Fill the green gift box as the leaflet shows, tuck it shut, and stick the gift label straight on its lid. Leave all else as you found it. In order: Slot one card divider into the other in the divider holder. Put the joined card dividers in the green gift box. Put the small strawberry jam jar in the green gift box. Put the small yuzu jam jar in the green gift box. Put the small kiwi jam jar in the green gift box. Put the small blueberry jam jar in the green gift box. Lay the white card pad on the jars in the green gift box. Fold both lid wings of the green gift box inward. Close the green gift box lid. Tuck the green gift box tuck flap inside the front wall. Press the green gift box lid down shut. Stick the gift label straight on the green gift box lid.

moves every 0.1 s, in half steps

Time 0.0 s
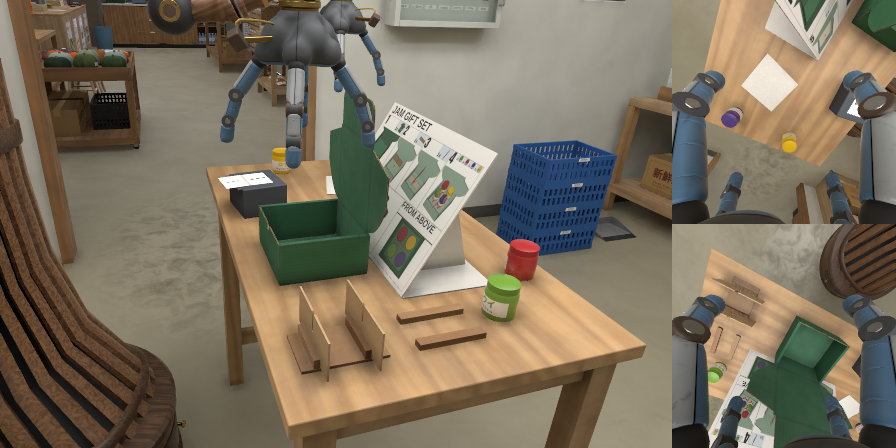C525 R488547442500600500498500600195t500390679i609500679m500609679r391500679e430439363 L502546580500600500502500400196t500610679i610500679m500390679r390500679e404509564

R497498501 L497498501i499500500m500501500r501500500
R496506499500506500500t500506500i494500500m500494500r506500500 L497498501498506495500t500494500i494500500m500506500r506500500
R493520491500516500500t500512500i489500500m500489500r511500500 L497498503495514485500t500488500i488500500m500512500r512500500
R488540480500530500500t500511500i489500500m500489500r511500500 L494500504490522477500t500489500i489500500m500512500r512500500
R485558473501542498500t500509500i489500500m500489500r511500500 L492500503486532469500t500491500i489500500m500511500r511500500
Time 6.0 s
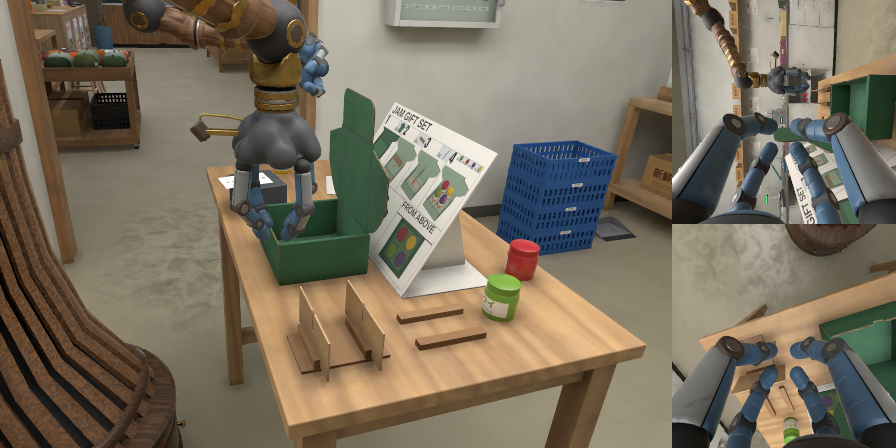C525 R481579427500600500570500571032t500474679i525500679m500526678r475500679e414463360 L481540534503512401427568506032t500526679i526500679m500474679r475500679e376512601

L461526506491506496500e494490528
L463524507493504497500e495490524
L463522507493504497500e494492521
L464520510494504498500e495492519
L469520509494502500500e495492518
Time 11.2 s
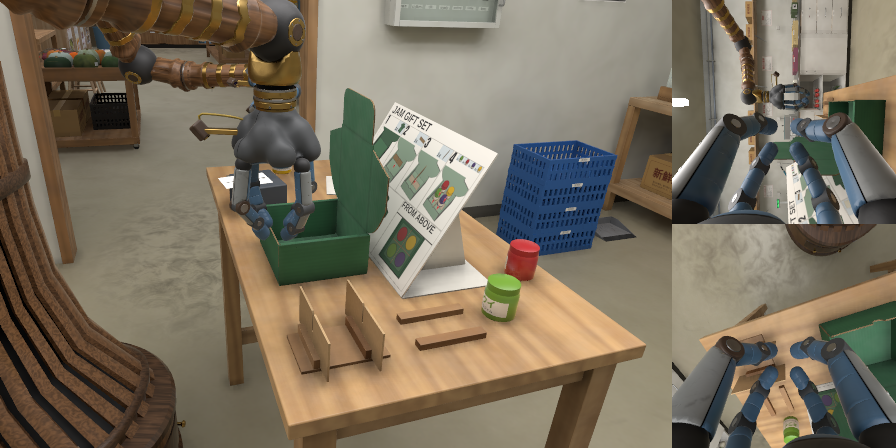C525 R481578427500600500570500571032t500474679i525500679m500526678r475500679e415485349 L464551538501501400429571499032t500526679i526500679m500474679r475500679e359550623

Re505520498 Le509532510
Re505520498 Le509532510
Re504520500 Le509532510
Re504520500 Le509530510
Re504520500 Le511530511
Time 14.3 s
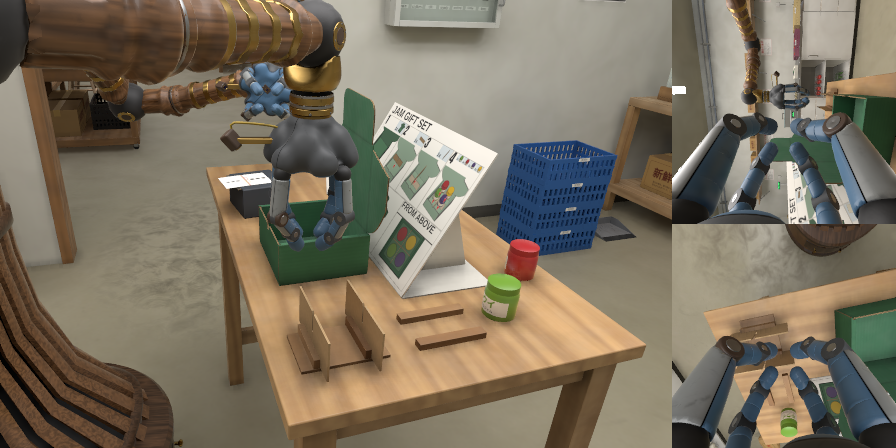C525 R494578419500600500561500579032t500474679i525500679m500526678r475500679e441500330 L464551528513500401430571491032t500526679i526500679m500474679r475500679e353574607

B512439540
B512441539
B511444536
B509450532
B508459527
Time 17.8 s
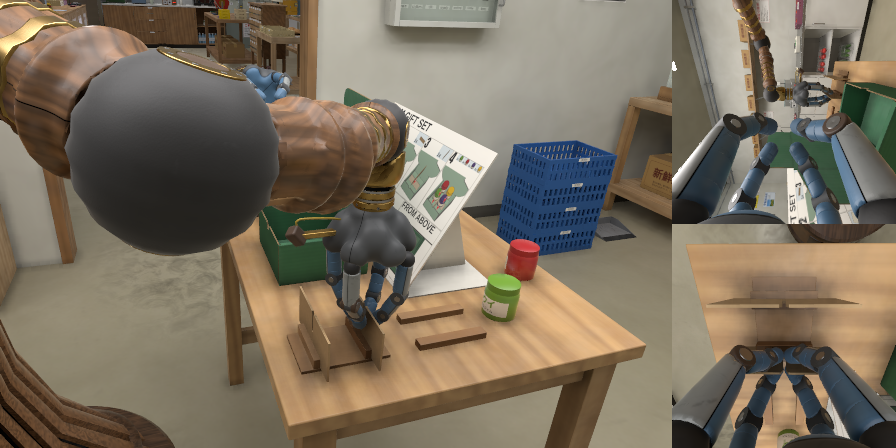C525 R516606410500600500544500590009t500486679i514500680m500515679r486500680e480516314 L468551511533500406433571477032t500526679i526500679m500474679r475500679e343574569

Rt500501499i497500498m500498499r503500498
Rt500505496i491500494m500492495r509500494
Rt500510494i485500491m500486491r516499490
Rt500512493i482501489m501483489r519499488
hold
hold
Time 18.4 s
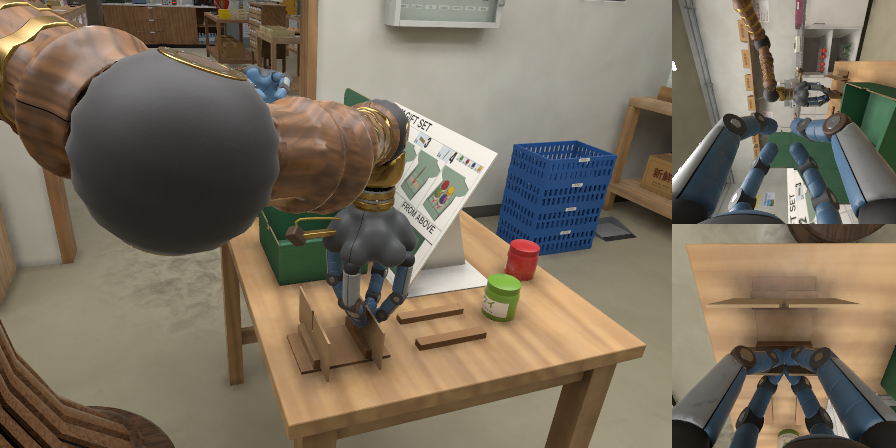C525 R516606410500600500544500590005t500488678i511499678m499512678r488501678e480516314 L468551511533500406433571477032t500526679i526500679m500474679r475500679e343574569

Rm501485491r517498490
hold
R499498497
hold
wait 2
R498484499 L504502484
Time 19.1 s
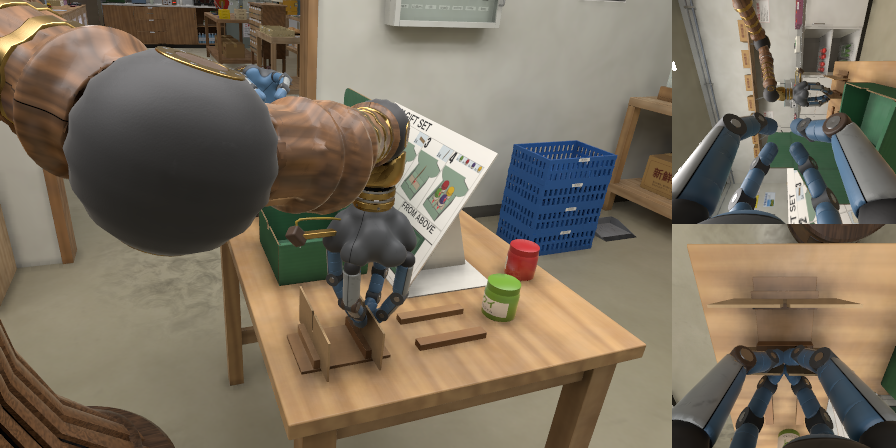C525 R516606410500600500544500590005t500488678i511499678m499512678r488501678e480516314 L468551511533500406433571476032t500526679i526500679m500474679r475500679e343574569

R498468499 L508506467
R500450500m502485491r517497489e506470500 L515512444e521510489
R499436502e507462498 L522516427e529512486
R497418503502500501500e504458495 L525516418e532516482
R493408506507500503500e498462489 L524516421500500500500e535516481
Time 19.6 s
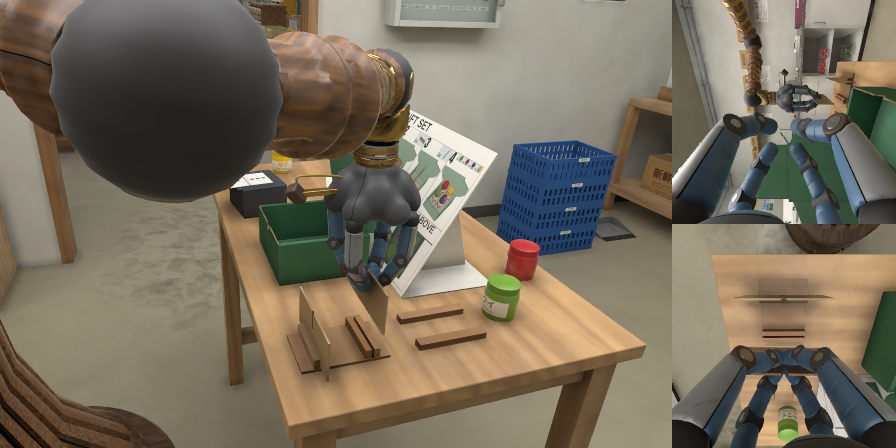C525 R516588410500600501544499590005t500488678i511499678m499512678r488501678e481507312 L474555493533500405433571477032t500526679i526500679m500474679r475500679e348577565

R483416521522500509500e483490476 L517514440e527512485
R472434539537500514500e468530466 L511508461e519508490
R467456547547500516500e458566465 L503504480
R465472551553500518500i484502490r517496490e452584469 L500500494
R465478553555500519500
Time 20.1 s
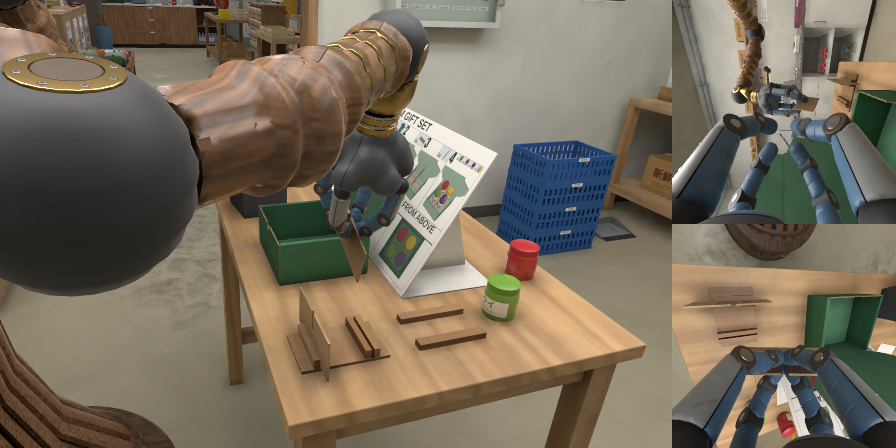C525 R508574423487591539546471584005t500488678i511499678m499512678r488501678e472515304 L477557485533500406433571477032t500526679i526500679m500474679r475500679e352580563

R467480554553500518500
R464482555553500518500
R464484555555500519500
R464484555556500517500e439618519
R464484555554500516500e437616529
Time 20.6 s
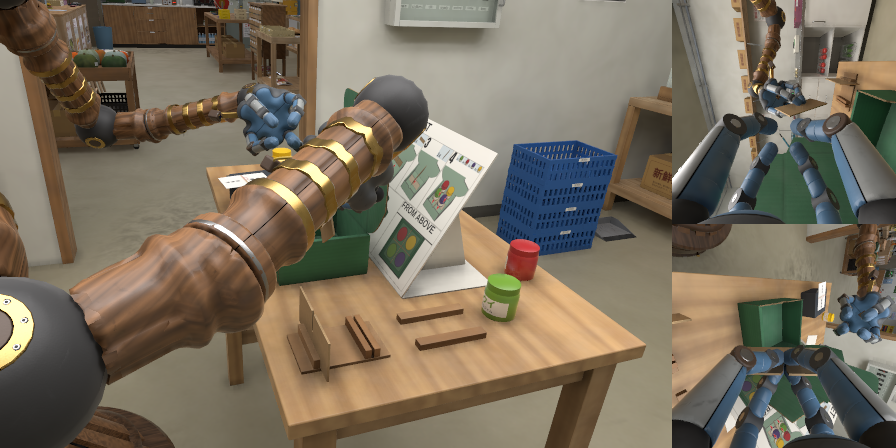C525 R498568439473558577553442562005t500488678i511499678m499512678r488501678e456545303 L477557485533500406433571477032t500526679i526500679m500474679r475500679e352579563

R463484557553500518500e436618544
R463484557553500518500e434618556
R463484557553500518500i484503490m503485491r517495489e431614568
R464486555551500518500e431604574
R470488544540500513500
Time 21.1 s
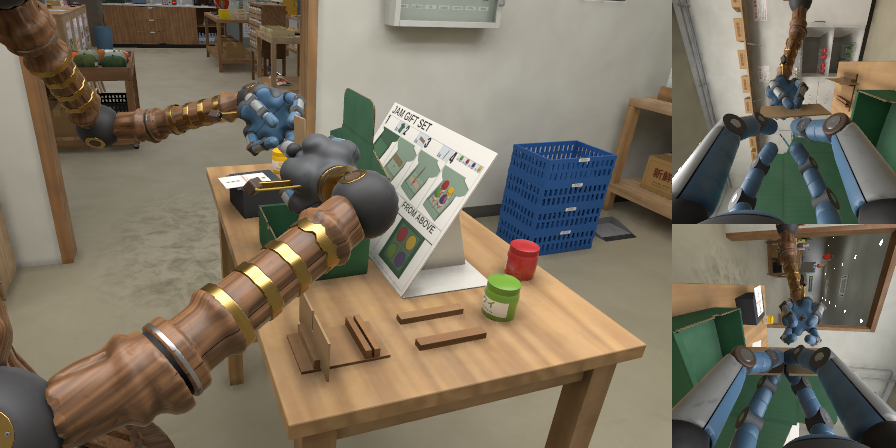C525 R489562454468514594564430533005t500488678i511499678m499512678r488500678e437576319 L477557485533500406433571477032t500526679i526500679m500474679r475500679e352579563

R477490532529500509500
R487494517515500506500
R496498505506500502500
hold
hold
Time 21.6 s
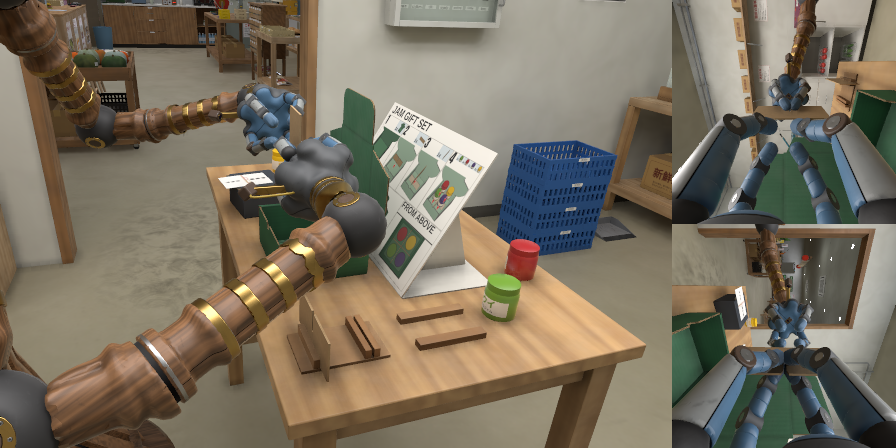C525 R486561458467499594567429523005t500488678i511499678m499512678r488500678e431584326 L477557486533500406433571477032t500526679i526500679m500474679r475500679e352579563

L501502485m500501500
L506506472502500501500
Rr517494490 L511510459
L513512449503500499500e524504492
L514510447e526502495
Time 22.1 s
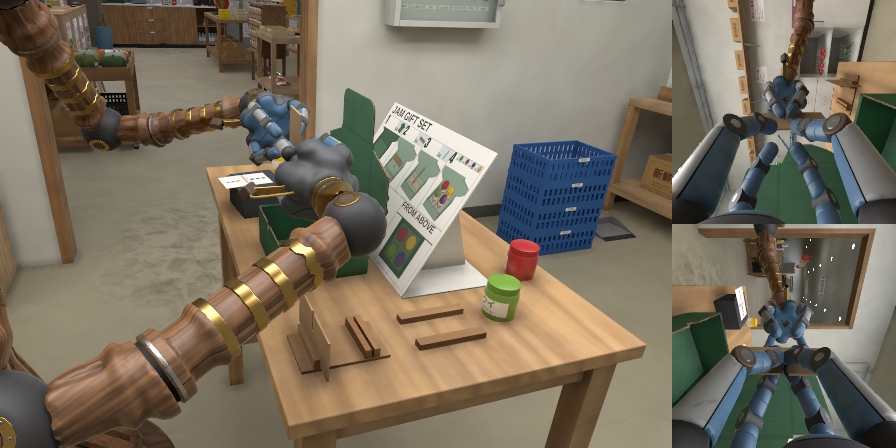C525 R486561458467500594567429523005t500488678i511499678m499512678r488500678e431584326 L480560476532501405433571478031t500526679i526500679m500475679r475500679e356581561

L514504454
L510500463
L506498472
L502498484
hold
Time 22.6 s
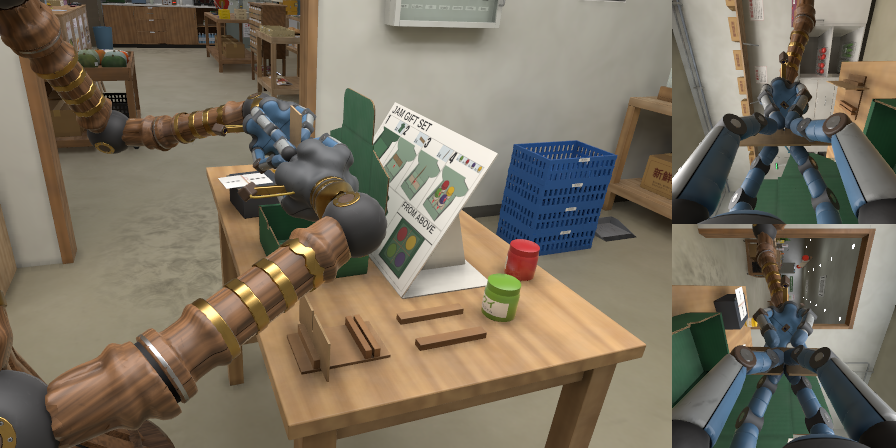C525 R486561458467500594567429523005t500488678i511499678m499512678r488500678e431584326 L483560468533501405433571478031t500526679i526500679m500475679r475500679e361582560

Rt499511493r517493489
Rt499511493 Lt500497500i497500500m500503500r503500500
Rm504486492 Lt500495500i495500500m500505500r505500500
Lt500494500m500505500
Lt500494500i495500500m500505500r505500500
Lt500494500i495500500m500505500r505500500
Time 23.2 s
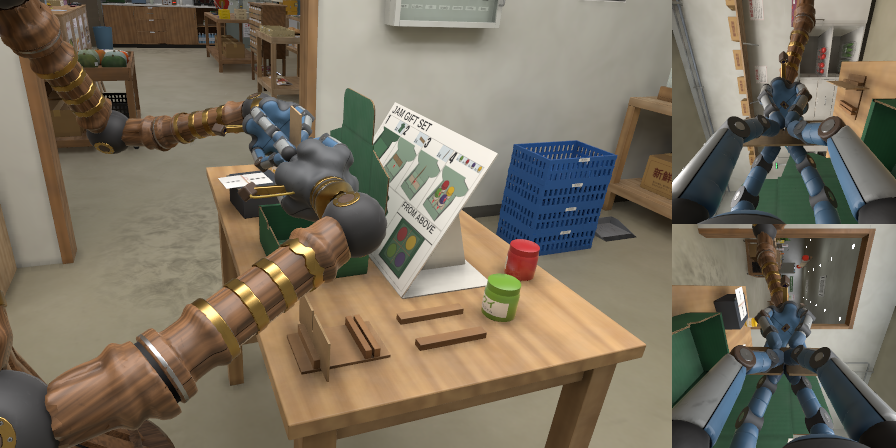C525 R486561458467500594567429523005t500488678i511499678m500512678r488500678e431584326 L483560468533501406433571478021t500520679i522500679m500479679r479500679e361582559

Lt500494500i495500500m500505500r505500500
Lt500494500i494500500m500506500r506500500
Lt500494500i494500500m500506500r506500500
Lt500499499i494500499m500504499r506500499
Li494500499m500501499r501500499
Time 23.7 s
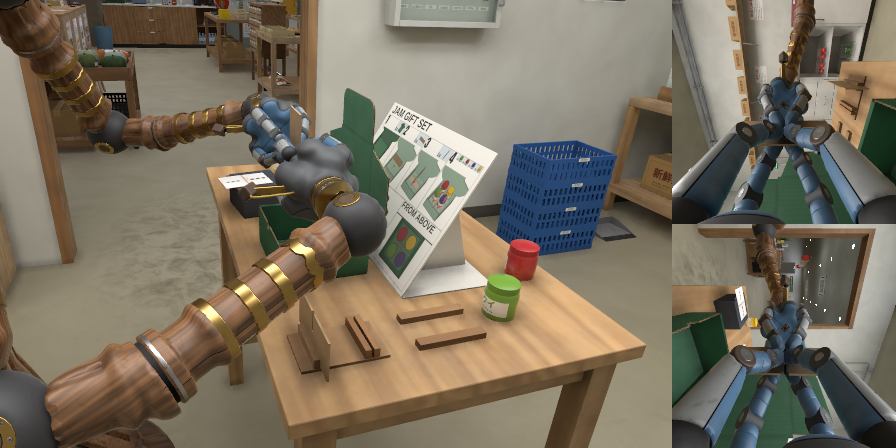C525 R486561458467500594567429523005t500488678i511499678m500512678r488500678e431584326 L483560468533501406433571478009t500513680i514500680m500485680r486500680e361582559

Lt500496498i497500499m500504498r504500498
Lt500492497i494500496m500509496r508500496
Lt500489495i489499493m501514493r514500493
Lt500488494i486500491m501516491r516501491
Li487500492
Lr514501492
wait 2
Rt500506497i492502496m502493496r509496495
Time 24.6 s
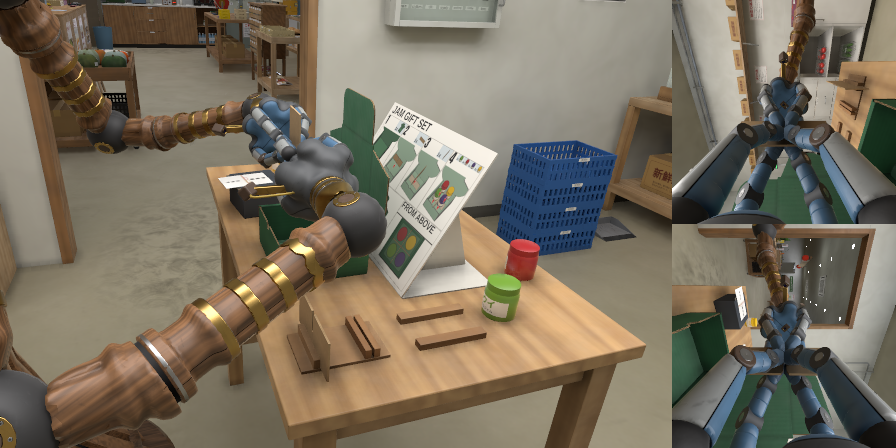C525 R486561458467500594567429523005t500488678i511499678m500512678r488500678e431584326 L483560468533502406433571478005t500511679i512500678m499487679r487499679e361582559

Rt500499500i499500500m500499500r501500500
Ri501500500m500501500r499500500
Rt500499500i501500500m500502500r499500500
Rt500498499i502501499m501502499r498499499
Rt500497499i503501499m501503499r497499499
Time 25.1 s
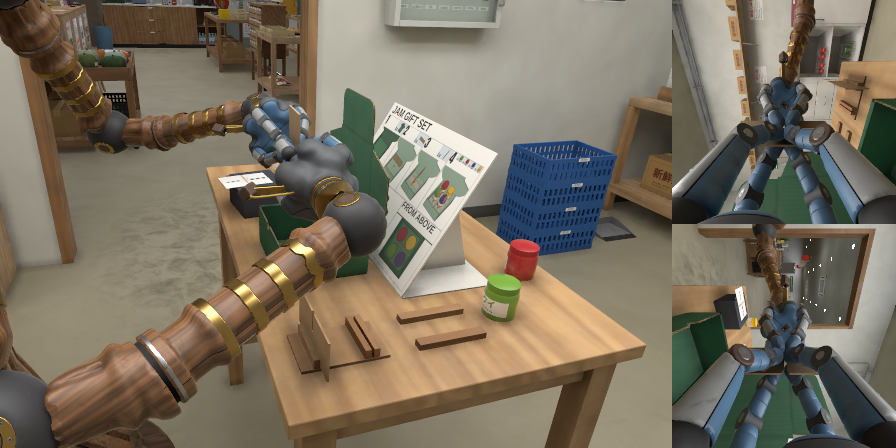C525 R486561458467500594567429523010t500485678i514499678m499515678r486501679e431584326 L483560468533502406433571478005t500511679i512500678m499487679r487499679e361582560

Rt500491500i510501500m501508500r490499500 Lr514503492
Ri511501500m500508501r490499500
Rt500495501i507501501m500506501r493499501
Rm500502501r498500501
Ri500500501
Rr501500500
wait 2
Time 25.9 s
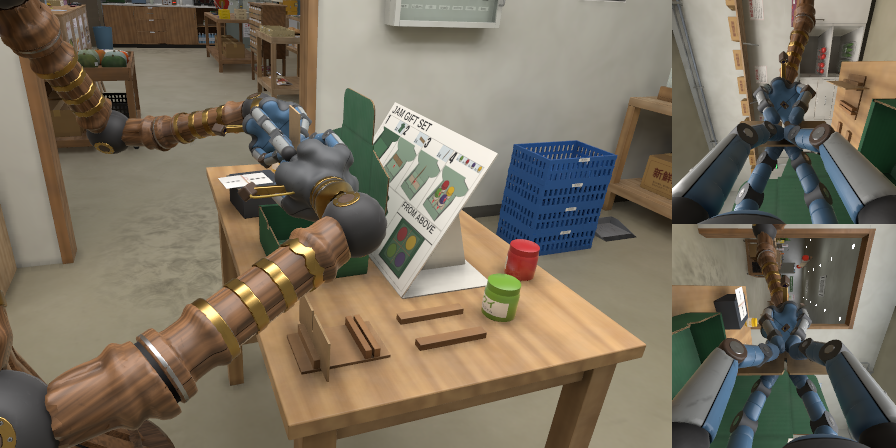C525 R486561458467500594567429523026t500477679i523500679m500523679r477500679e431584326 L483560468533501406433571478005t500511679i512500678m499487679r487499679e361582559

R502500484t500498500i502500500m500502500r498500500 L494498515
R509500465 L491500524503502499500
R515498444498500499500 L495504502516514493500
R520500426496500499500t500498500i503500500m500503500r497500500e497480464 L505510470532526484500e582444549
R523506412491500496500t500492500i508500500m500508500r492500500e499468452 L515512446539530481500e613428552
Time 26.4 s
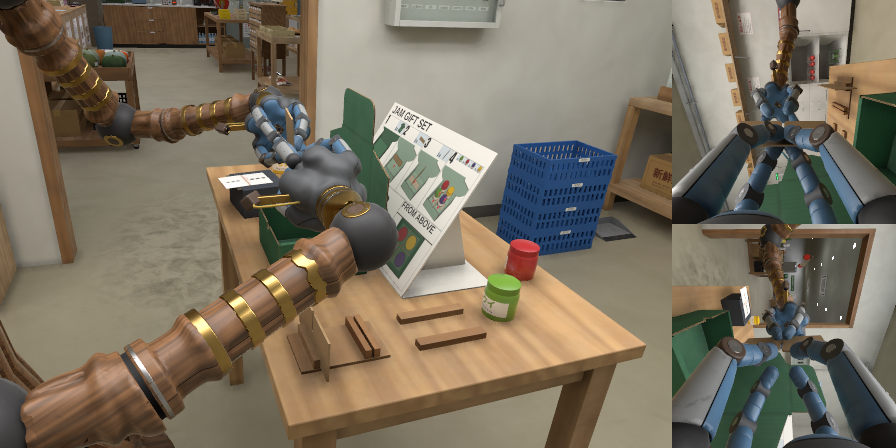C525 R490561446468501595567429524030t500475679i525500679m500525679r475500679e429582321 L482562468523512403436577494005t500511679i512500678m499487679r487499679e368576565

R522508404485500494500t500487500i513500500m500513500r487500500e500462444 L518514436542532480500e623422537
R517508399479498494500t500484500i517500500m500517500r483500500e501454441 L516512431542532480500e629418522
R515510399477498493500t500485500i516500500m500517500r484500500e504448439 L516512431540532479500e629414509
R515510399476498491500e504444439 L513512432542532480500i488499493m502515492r514504492
R515510399476498491500i506500500r494500500e503444443 L515512433542530480500
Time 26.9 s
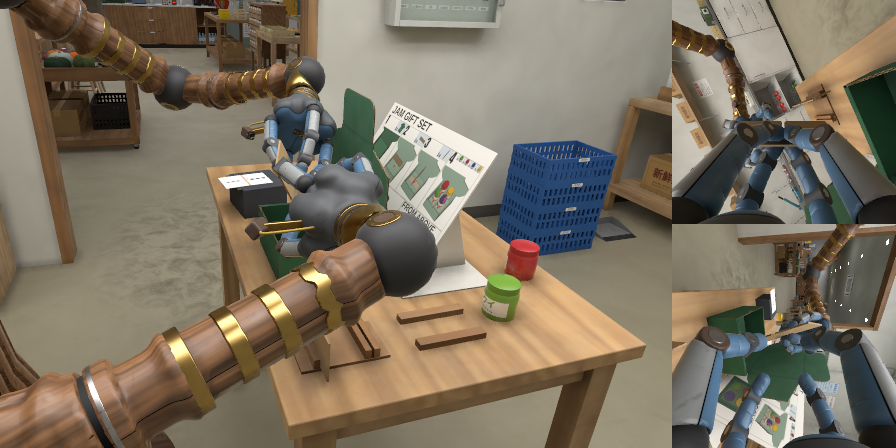C525 R495564421468518593563431535068t500456679i543500679m500543678r457500679e428569305 L486567451500544410455580539005t500511679i512500678m499487679r487499679e403552571

R515510399475500493500e501444447 L515512433542532480500
R515512399473500492500e502444451 L515514433542532480500
R515510399474498490500e502442456 L514514430540532479500
R515510401476498491500e503442458 L512514430541532477500
R517510401475500493500e502444462 L513512432543530478500
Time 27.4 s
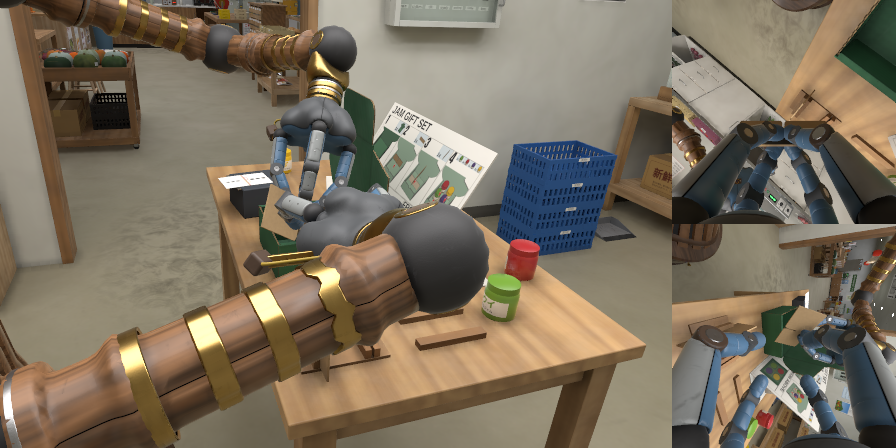C525 R501569389471544585557436552075t500453679i547500679m500547679r453500679e426554291 L491573430487579440492559580005t500511679i512500678m500488679r487500679e437526555

R516510403475500493500e502448467 L513514432543530478500
R514510407475500493500e501450470 L511514432540532479500
R512510414478498491500e501456475 L509514431540532479500
R507506436483498494500e503466482 L511516432543532478500
R504502461488500498500 L511516433541530477500
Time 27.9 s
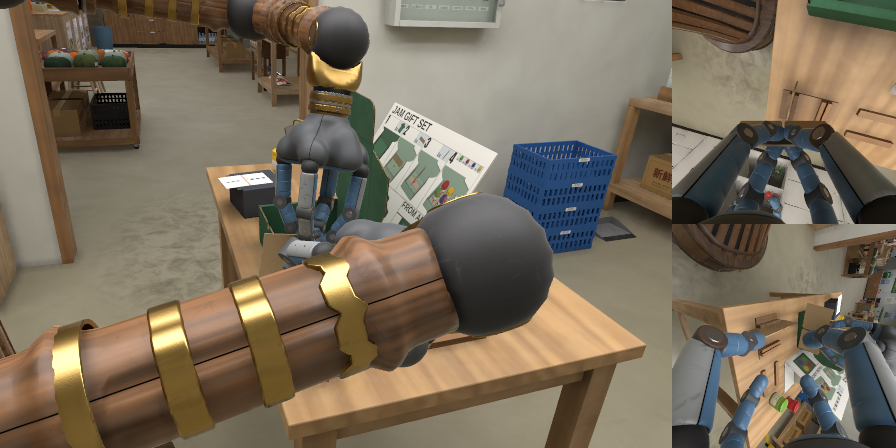C525 R506573365474561575553444564075t500453679i547500679m500547679r453500679e424542283 L495578414490597476525526593005t500511679i512500678m500488679r487500679e458505521

R503500482493500497500 L507512443532524482500
L504510461524518488500
L502504484514510492500
hold
R497498503 L497500503m502514492r515505492
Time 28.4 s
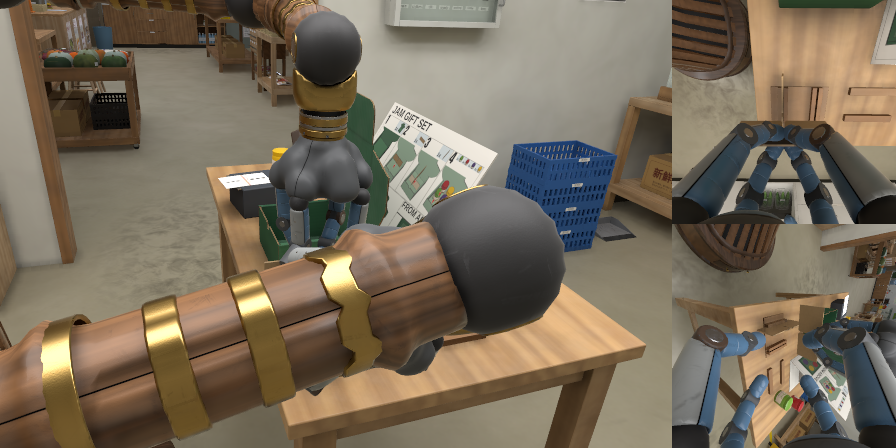C525 R507574362475564572552446566075t500453679i547500679m500547679r453500679e424541282 L498581403499600500543500590005t500511679i512500678m500488679r487500679e462499501

hold
hold
hold
L495510496501500498500
L495522492500500496500
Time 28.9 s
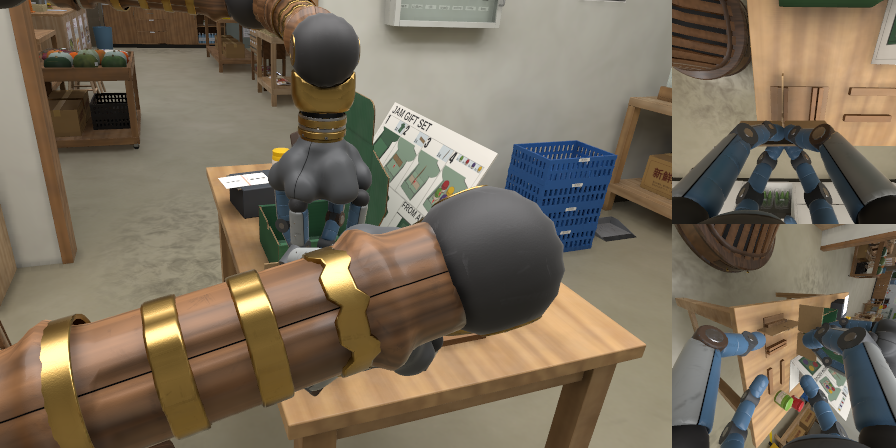C525 R507574362475565572552446566075t500453679i547500679m500547679r453500679e424541282 L498582403500600500543500590005t500512680i512500678m500488679r488500679e462500501

L495522492
L495518496e501506487
L496516499
L497514501
L497516503
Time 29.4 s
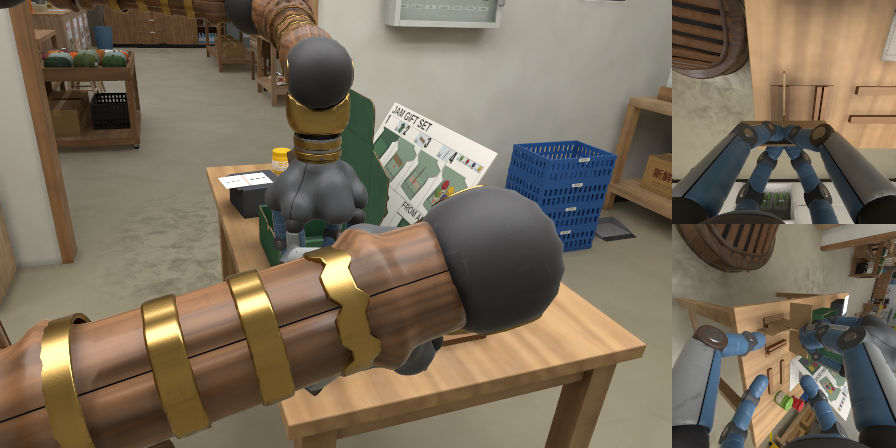C525 R507574362475565572552446566075t500453679i547500679m500547679r453500679e424541282 L497588401501600500543499590005t500512680i512500679m500488679r488500679e462502499

L497514501
L497518501
L496522500
L496524500
L497526501
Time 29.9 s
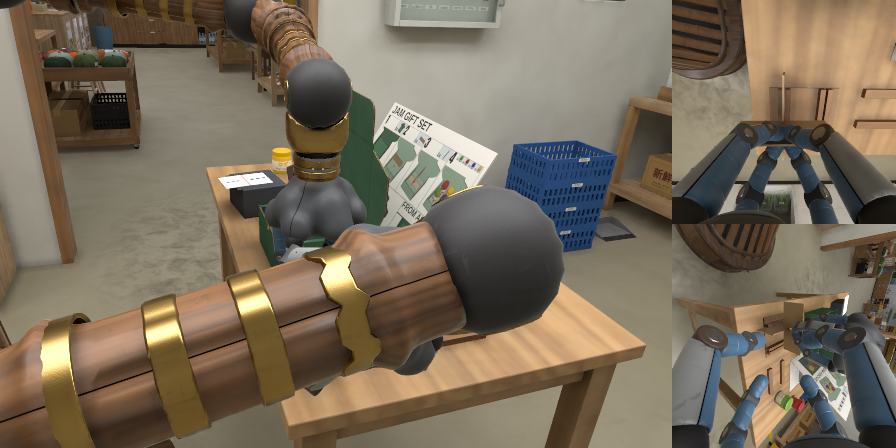C525 R507574362475565572552446566075t500453679i547500679m500547679r453500679e424541282 L497594401501600500543499590005t500512680i512500679m500488679r488500679e462506499

L499526502
L497522501e500508489
L495518502e500508489
L497518503i487500493m500514492r514500492e500514489
Le499514491
